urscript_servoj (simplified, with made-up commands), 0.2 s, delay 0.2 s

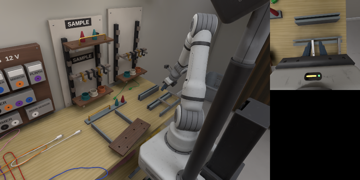R joints 49 22 128 54 24 -102, 418 -295 139, 41 3 -91, 8 -100 0, 26. Torso joints 537. Base. Camera -169 586 793, 59 -59 -55, -67 -74 8
servoj([0.8486, 0.3869, 2.2316, 0.9400, 0.4223, -1.7828])
rq_move(194)
set_torso([0.537])
set_base([0.000, 0.000, 0.0000])

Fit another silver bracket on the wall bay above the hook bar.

servoj([0.8994, 0.4379, 2.3374, 1.0787, 0.3322, -2.0078])
set_base([0.000, 0.000, -0.0005])
